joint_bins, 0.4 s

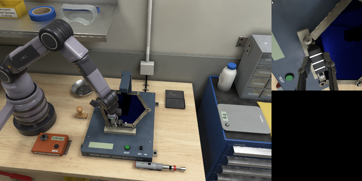R joints 14 49 103 27 32 -37, 440 -59 124, 3 24 -97, 0 97 24, 26. Camera 594 -647 887, -7 72 -69, 100 10 0

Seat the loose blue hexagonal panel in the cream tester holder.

130 130 131 133 123 121 0
